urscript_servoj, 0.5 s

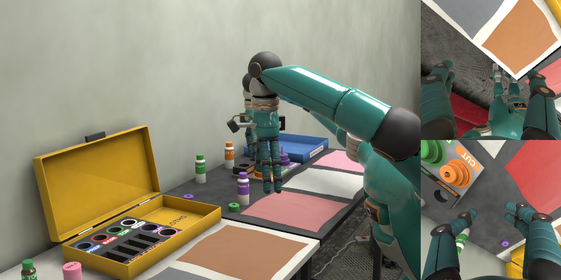R joints 116 107 -59 110 -68 106 118, 426 -392 137, 1 0 -100, -14 99 0, 47, tips 0 -33 146, 12 32 146, -12 32 146. L joints 159 72 -93 86 -58 107 -40, 502 208 247, 0 0 -100, 0 -100 0, 126, tips 0 75 145, 12 -74 147, -12 -74 147. Torso joints 306. Base. Camera 708 1255 597, -8 -97 -24, -100 9 -3
servoj([2.0292, 1.8720, -1.0294, 1.9223, -1.1824, 1.8488, 2.0533]) # right
rq_move(159) # right
set_thumb([0.000, -0.033, 0.146]) # right
set_index([0.012, 0.032, 0.146]) # right
set_middle([-0.012, 0.032, 0.146]) # right
servoj([2.7682, 1.2482, -1.6201, 1.5089, -1.0091, 1.8734, -0.6919]) # left
rq_move(0) # left
set_thumb([0.000, 0.075, 0.145]) # left
set_index([0.012, -0.074, 0.147]) # left
set_middle([-0.012, -0.074, 0.147]) # left
set_torso([0.306])
set_base([0.000, 0.000, 0.0000])

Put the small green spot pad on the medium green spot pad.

servoj([2.1523, 1.5633, -1.0869, 1.8512, -1.2182, 1.8686, 2.1581]) # right
set_index([0.012, 0.032, 0.147]) # right
set_middle([-0.012, 0.032, 0.147]) # right
servoj([2.7692, 1.2489, -1.6196, 1.5084, -1.0085, 1.8742, -0.6921]) # left
